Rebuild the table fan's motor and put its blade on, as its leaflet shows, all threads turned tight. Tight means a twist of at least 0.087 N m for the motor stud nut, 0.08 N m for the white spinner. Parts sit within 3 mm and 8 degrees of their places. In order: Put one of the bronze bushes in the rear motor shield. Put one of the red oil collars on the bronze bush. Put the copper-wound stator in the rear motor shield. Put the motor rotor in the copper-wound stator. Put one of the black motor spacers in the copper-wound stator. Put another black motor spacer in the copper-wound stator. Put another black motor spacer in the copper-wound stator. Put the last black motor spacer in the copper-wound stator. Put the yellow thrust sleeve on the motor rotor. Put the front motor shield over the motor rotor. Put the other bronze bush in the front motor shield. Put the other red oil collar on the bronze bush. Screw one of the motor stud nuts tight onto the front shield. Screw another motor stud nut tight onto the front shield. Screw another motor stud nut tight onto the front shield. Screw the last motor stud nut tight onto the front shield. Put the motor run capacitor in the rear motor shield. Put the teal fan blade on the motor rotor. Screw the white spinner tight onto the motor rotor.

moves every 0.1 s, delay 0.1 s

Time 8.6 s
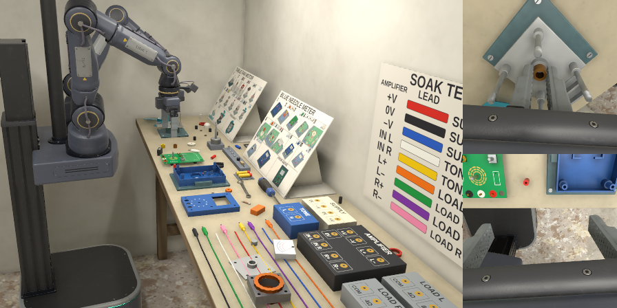C519 R452620648500600500537500407110e390523620 L442644770500600500445500417015e382535777

L499500500500483500500
L499499500500490500500
L499499500
hold
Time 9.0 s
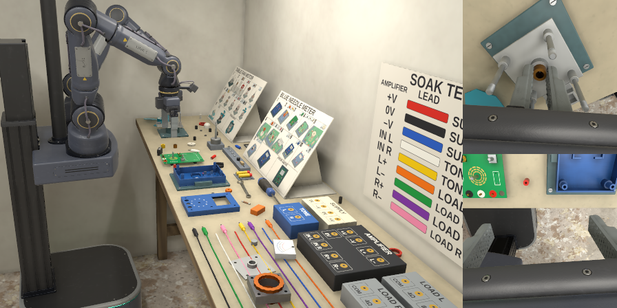C519 R452620648500600500537500407110e390523620 L442644770500600500465500406015e382534775

hold
L499502500
L499504500
L499504500
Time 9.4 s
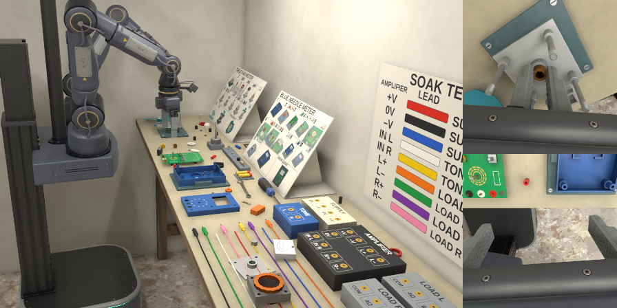C519 R452620648500600500537500407110e390523620 L442645770500600500465500406015e383534775

L499503500500499500510
L499502500500499500508
hold
hold
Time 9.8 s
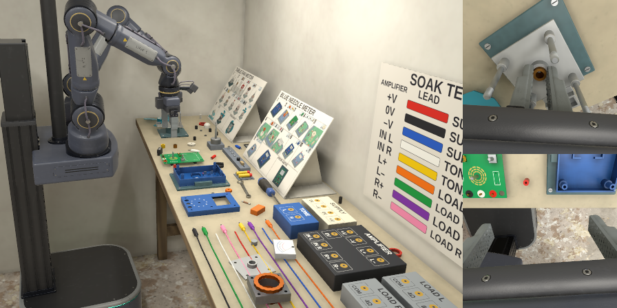C519 R452620648500600500537500407110e390523620 L442646770500600500466500406015e383535775

hold
hold
hold
hold
L499484500
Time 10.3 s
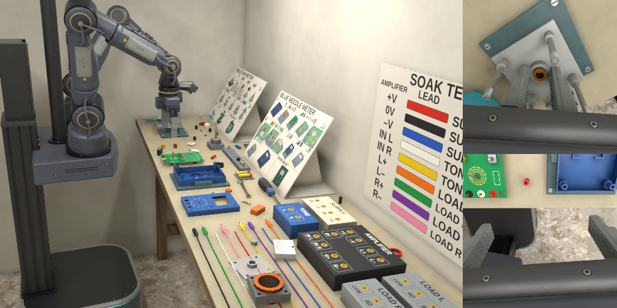C519 R452620648500600500537500407110e390523620 L442646770500600500466500406023e384535775

L499466500
L500454500
L502453502500500500524
L510460512500499500500
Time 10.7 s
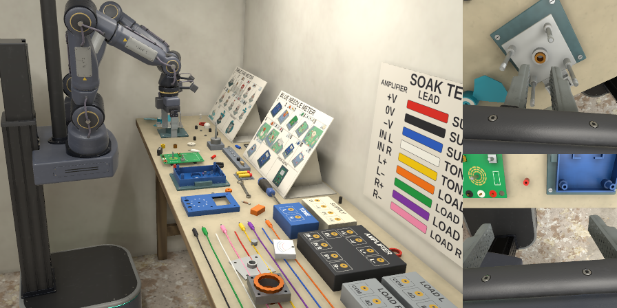C519 R452620648500600500537500407110e390523620 L442631770500600500466500406023e377531774

L519471524500497500500
L526489533500495500500
L529504536500495500500
L531510538500495500500
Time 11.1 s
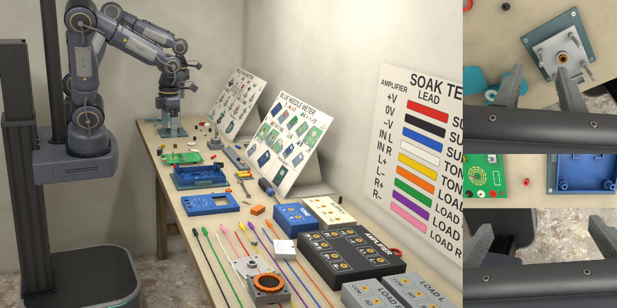C519 R452620648500600500537500407110e390523620 L451622781500600500471500404045e377532775

L531511537500495499500
L532512537500495499500
L531512537501495500500
L528516534501495500500
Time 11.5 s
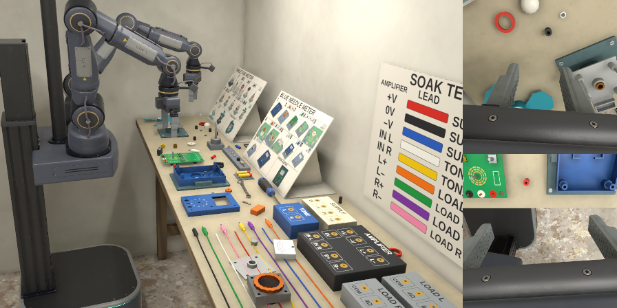C519 R452620648500600500537500407110e390523620 L465627798500600499478499402047e390542780

L523521529500495499500
L516527520500496499500
L509530511
L503527504501499499500
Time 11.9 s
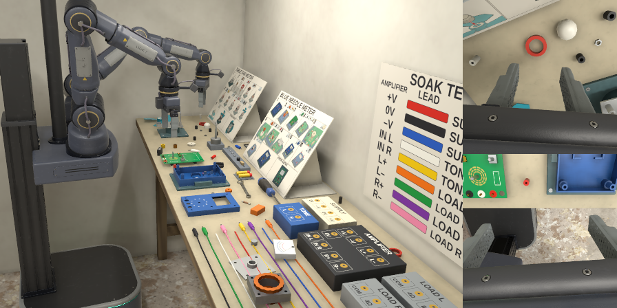C519 R452620649500600500537500407110e390523620 L474637809499600499484499401047e402556784

L500520501
L499512500
hold
L499501499
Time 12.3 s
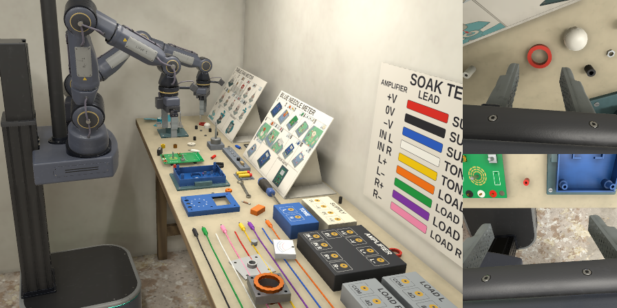C519 R452620648500600500537500407110e390523620 L474645810500600500485500401047e404561786

hold
hold
hold
L499509500500505500500
L499519501500511500500
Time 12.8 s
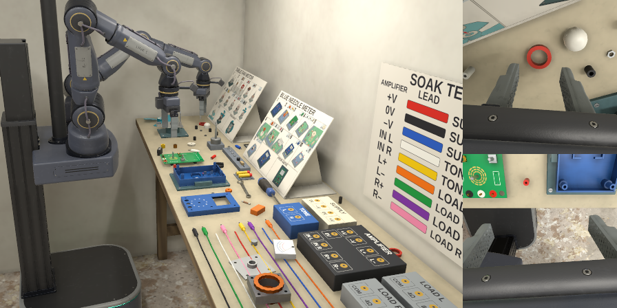C519 R452620648500600500537500407110e390523620 L474645810500600500485500401047e404561786

L499524501500512500500
L499522500500510500500
L499519500500506500500
L499514500
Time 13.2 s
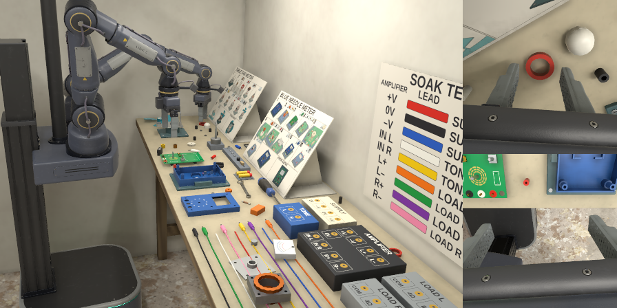C519 R452620649500600500537500407110e390523620 L474655810500600500470500405047e406565787

L499507500
L499501500
hold
L499499499500500500460
L499499499500500500460
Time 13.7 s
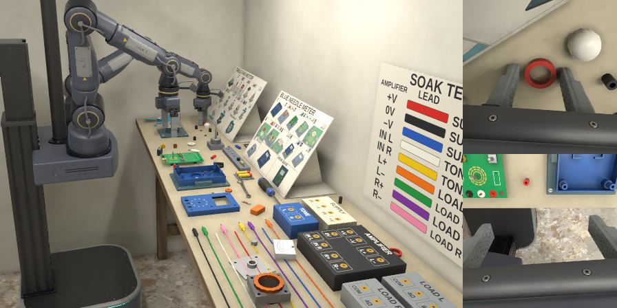C519 R452620648500600500537500407110e390523620 L474659810500600500468500405047e406567788

L499499500500500500460
hold
hold
L499499499500500500464
hold
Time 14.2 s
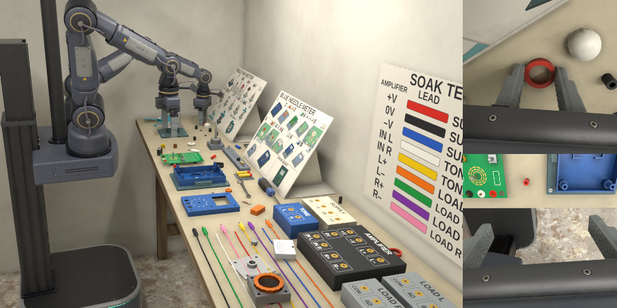C519 R452620648500600500537500407110e390523620 L474659810500600500468500405035e406567788

hold
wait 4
L500483500
L500466500
L499454500
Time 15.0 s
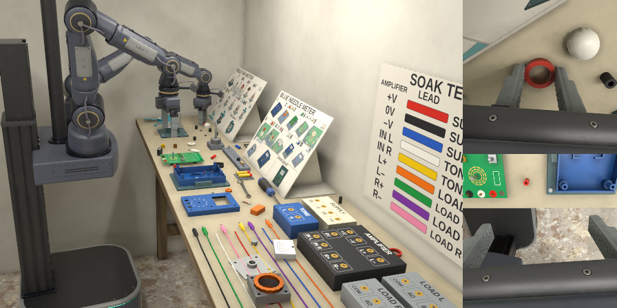C519 R452620649500600500537500407110e390523620 L474656810500600500468500405034e406566787

L498452499
L496450496500499500500
L491454489500497500500
L481465479500494500500
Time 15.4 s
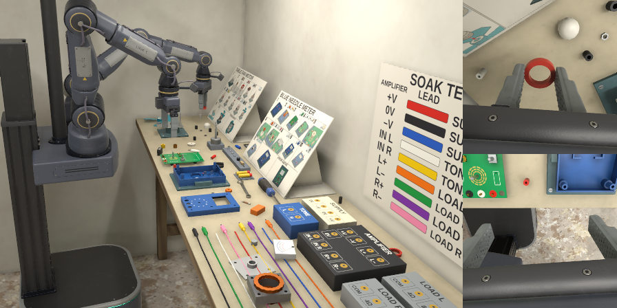C519 R452620649500600500537500407110e390523620 L474636810500600500469500405034e402557785

L472477469500492500500
L468488464500492500500
L467493462499492500500
L466495461499492501500
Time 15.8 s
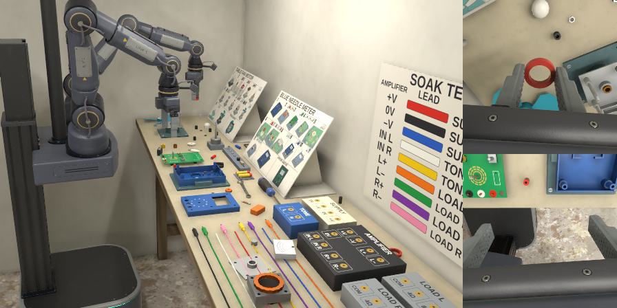C519 R452620648500600500537500407110e390523620 L464625797501600501479501402034e390542780

L466495461500492501500
L467497462500492500500
L468501463500492500500
L474511471499492500500
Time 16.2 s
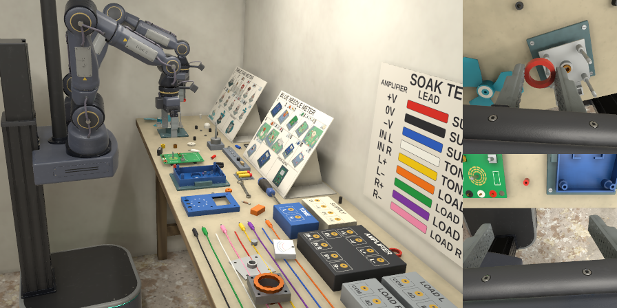C519 R452620648500600500537500407110e390523620 L450623780501600501491501400034e378532774

L482522479499493500500
L490530489
L495532495500499501500
L498528499e515509505
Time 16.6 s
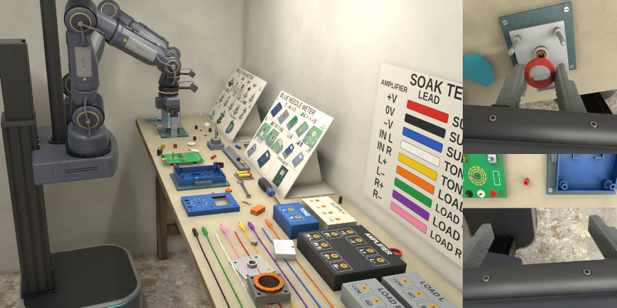C519 R452620648500600500537500407110e390523620 L442632770500600500500500400034e376530772

L499522500
L499512500
L500504500
hold
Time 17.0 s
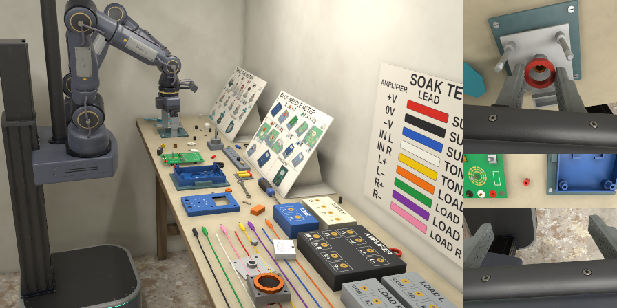C519 R452620648500600500537500407110e390523620 L441642770500600500501500400034e381533773

hold
L499499500
hold
L499500500
L499505500
L499509500500499500500
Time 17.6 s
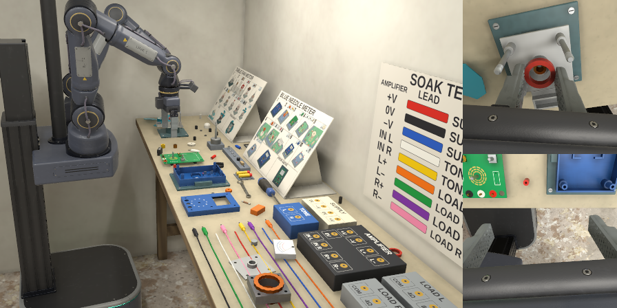C519 R452620648500600500537500407110e390523620 L442642770500600500501500400034e382533773

L499508500500492499500
L499504500500485499500
L499501500500482500500
L499500500500482500500
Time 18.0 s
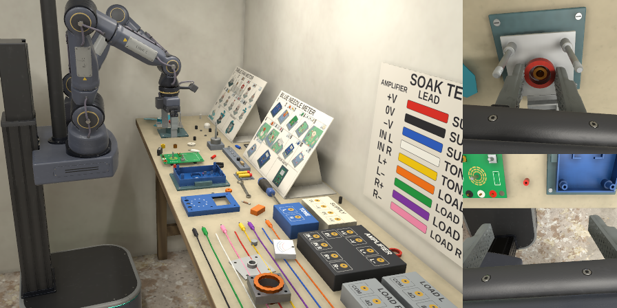C519 R452620648500600500537500407110e390523620 L442645770500600500515500401034e383534772

L499500500500482500500
L499500500500482500500
L499501500500481500500
L499501500500483500500
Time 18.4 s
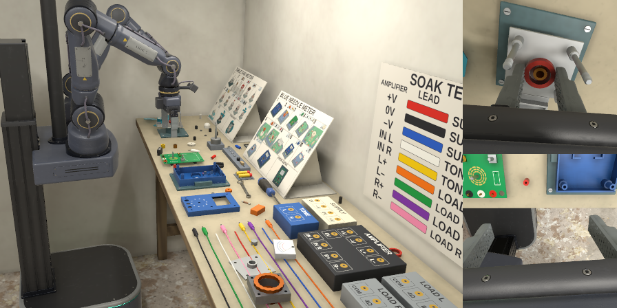C519 R452620648500600500537500407110e390523620 L442646770500600500542500409034e384533770

L499500500500490500500
hold
hold
L499502500
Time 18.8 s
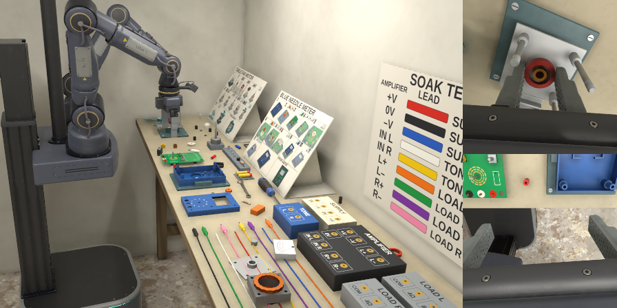C519 R452620648500600500537500407110e390523620 L442646770500600500554500416034e385533769

L499504500
L499504500
L499503500500500500510
L499501500500500500508
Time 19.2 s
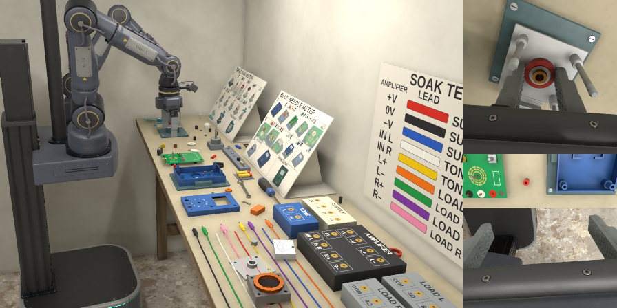C519 R452620648500600500537500407110e390523620 L442647770500600500553500415034e386534769

hold
hold
hold
hold
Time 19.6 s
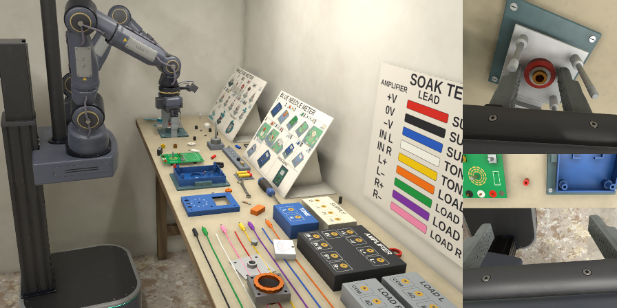C519 R452620648500600500537500407110e390523620 L442648770500600500553500415042e386534769

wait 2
L499482500
L499464500
L499453499
L500451497
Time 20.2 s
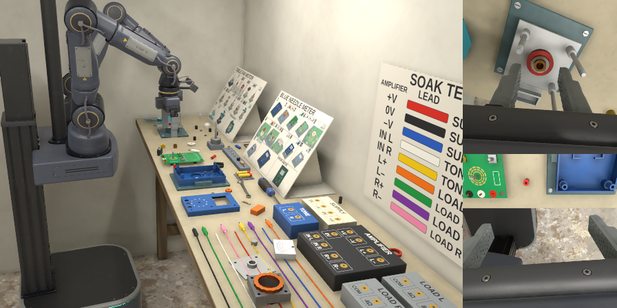C519 R452620648500600500537500407110e390523620 L442638770500600500553500415042e381531768

L504455487500504500500
L509466474500509500500
L514485462500513500500
L517502455500514500500
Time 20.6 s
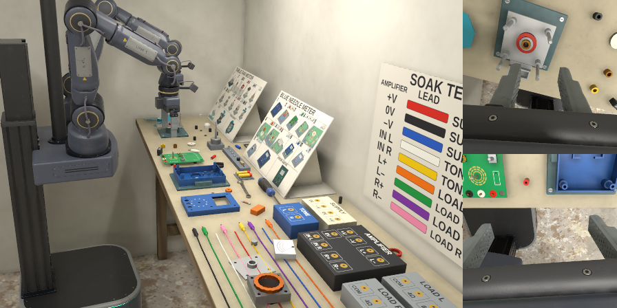C519 R452620648500600500537500407110e390523620 L445621763500600500546500411042e374527766

L518511451500515500500
L517513451500515500500
L515517457500514500500
L514522461500514500500
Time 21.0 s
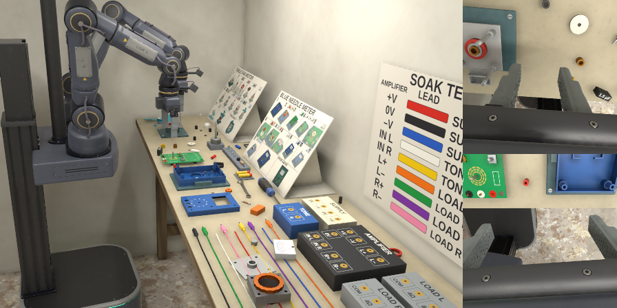C519 R452620648500600500537500407110e390523620 L453625742500600500525500403042e384530759

L510527474500510499500
L504531485499506499500
L501529493499503500500
L500524499
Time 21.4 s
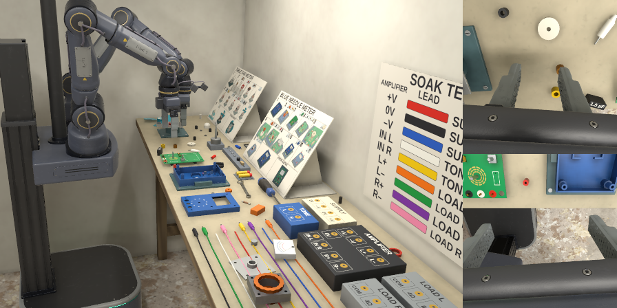C519 R452620648500600500537500407110e390523620 L457638732500600500511500401042e395535754

L499513501
hold
L499499501500500499500
hold
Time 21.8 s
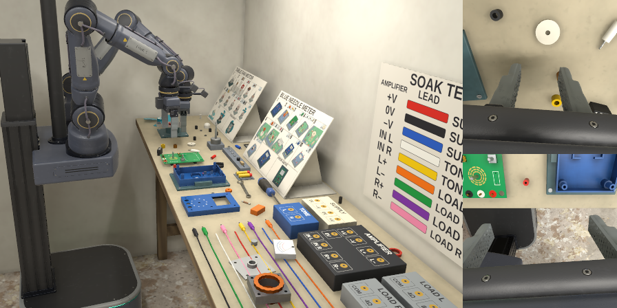C519 R452620648500600500537500407110e390523620 L457643731500600500511500401042e398538753

hold
hold
B500497500
B499492500
B499487499
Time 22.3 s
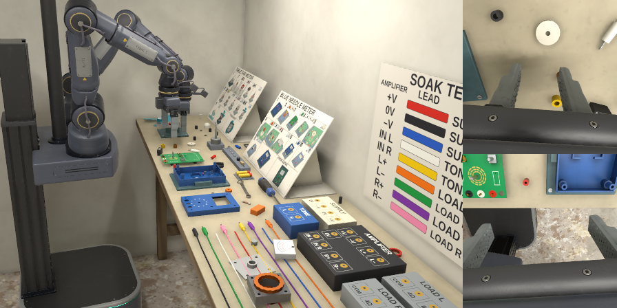C519 R452620648500600500537500407110e390523619 L457643731500600500511500401042e398537753

B498481499
B498475499
B497469498
B496466498
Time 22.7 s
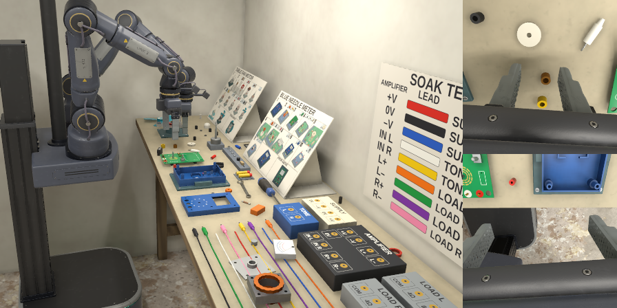C519 R454620640500600500536500407110e392523611 L460643724500600500511500401042e401537745

B496460498
B496456498
B495451497
B495447497
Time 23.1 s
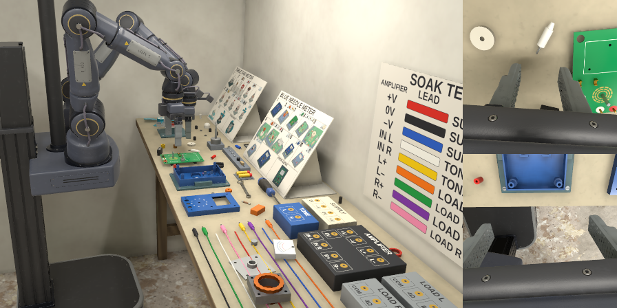C519 R458620623500600500536500407110e396523595 L465643706500600500510500401042e406537728

B495442497
B494440497
B494437497
B494433496
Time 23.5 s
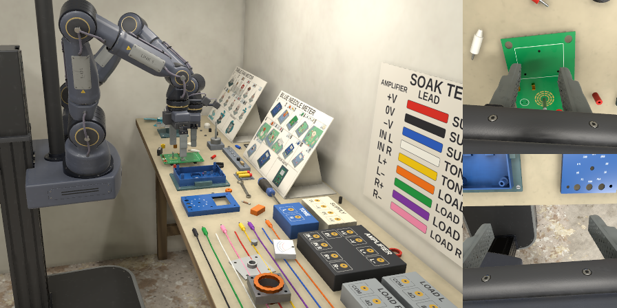C519 R465621598500600500535500406110e402523571 L472643681500600500509500400042e413537704

B493432496
B493429496
B493429496
B493427496
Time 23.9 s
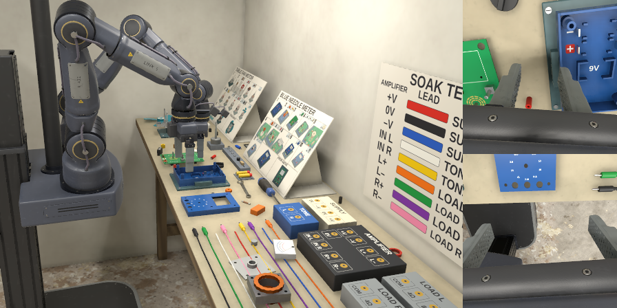C519 R472620568500600500534500406110e409523541 L480643651500600500508500400042e421537675

B493426496
B493425496
B493427496
B493428496
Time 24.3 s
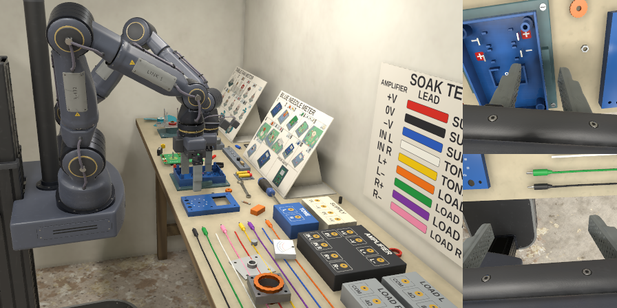C519 R479620535500600500533500405110e416523510 L488643618500600500507500400042e430537643

B493429496
B493430496
B493433497
B493434497
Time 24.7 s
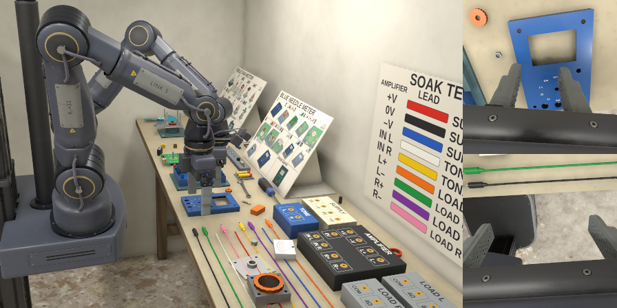C519 R486621504500600500531500405110e422523479 L496643586500600500506500400042e438537612

B494437497
B495441496
R499499502 B495444497
B495447497
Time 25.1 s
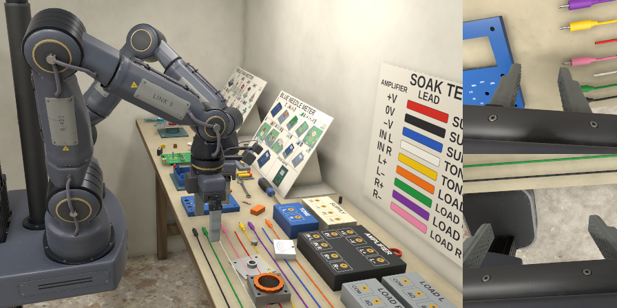C519 R491620475500600500530500405110e428523451 L502643558500600500505500400042e444537584

B495451497
B496457498
B496462498
B496466498
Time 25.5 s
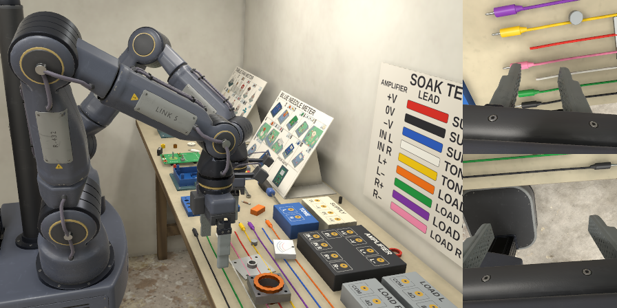C519 R496621453500600500530500405110e432523429 L507643536500600500504500400042e450537562

B497471498
B498476499
B498481499
B499487500
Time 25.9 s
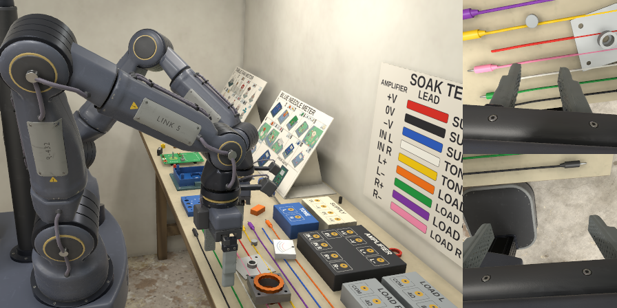C519 R498620440500600500529500404110e434523416 L510643523500600500503500400042e452537549

B500493500
hold
hold
hold
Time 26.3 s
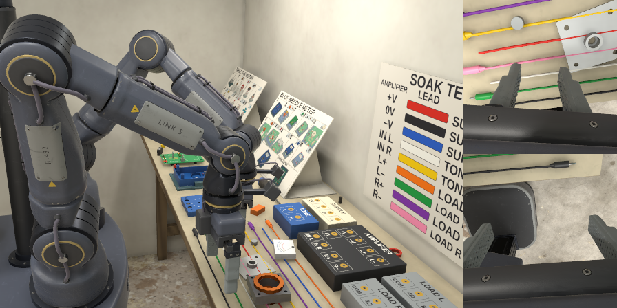C519 R499620437500600500529500404110e435523413 L511643519500600500503500400042e453537545

hold
L504499483500498500540
L508499465500496500540
L511499453500496500540
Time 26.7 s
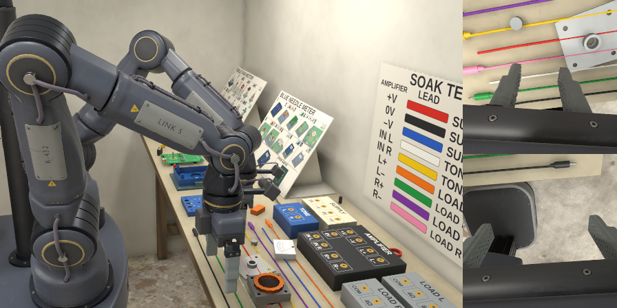C519 R499620437500600500529500404110e435523413 L512643516500600500505500400042e454538544

L512499448500496500540
L513498448500496500540
L513498447500496500538
L512499449500496499500
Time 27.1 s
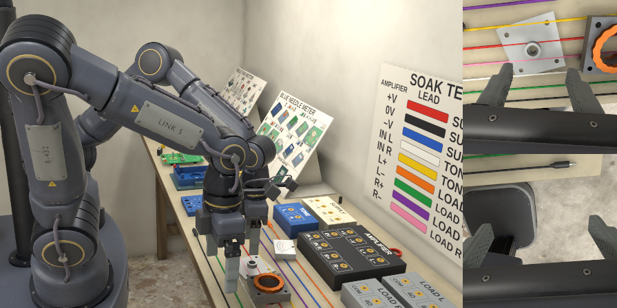C519 R499620437500600500529500404110e435523413 L518643495500600500511501401068e460544529

L511500453499496499500
L508503465499497500500
L505506479500498500500
L502505490
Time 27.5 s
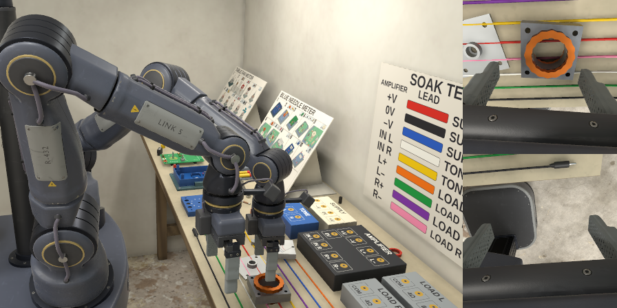C519 R499620436500600500529500404110e435523413 L523643475500600500517500401092e465553516

L500502497
hold
hold
hold
L499499501499508500500
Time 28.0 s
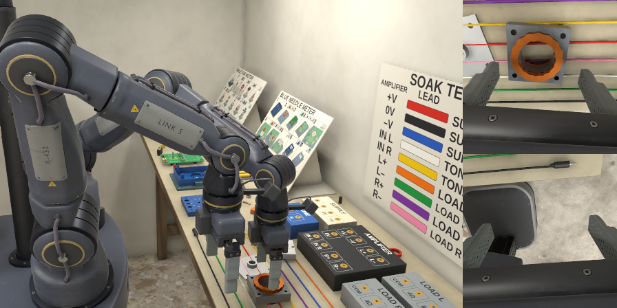C519 R499620437500600500529500404110e435523413 L524645472500600500517501402092e465555513

L499499501500516500500
L499499502500519500500
L499500501500518500500
L500500501500518499500
